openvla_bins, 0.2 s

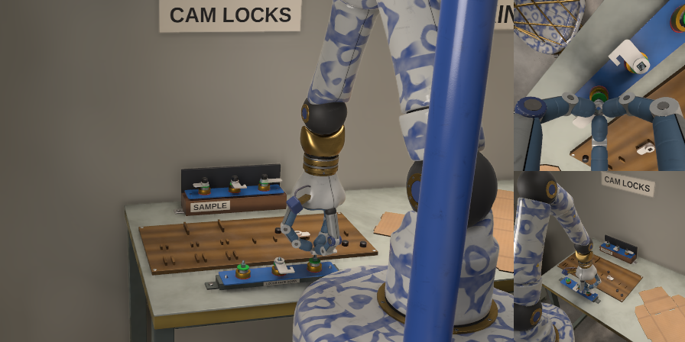R 102 139 1349, -4 94 33, -49 -31 82, 10, tips 0 -14 132, 11 6 133, -11 7 132. Base. Camera 621, 3 -94 -33

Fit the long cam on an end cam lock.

129 130 129 128 128 128 0 128 128 128 128 127 127 127 127 129 128 128 128
